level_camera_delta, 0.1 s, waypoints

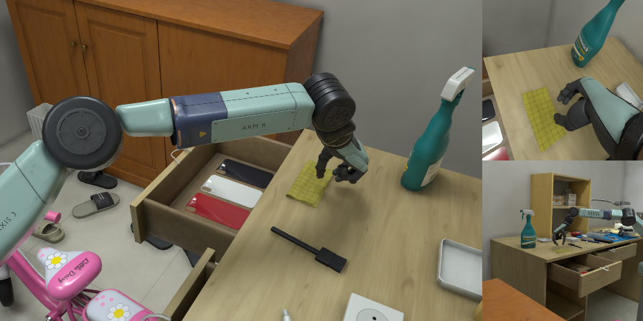R 223 541 672, -22 96 18, 96 18 22, 26, tips 15 26 124, 24 67 125, 7 68 125, -10 40 66, -22 39 60. Camera 720, 4 61 79, 100 -6 0

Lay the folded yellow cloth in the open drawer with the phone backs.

R499498497499458488503t500500500i500502500m500501500r500501499l501500499
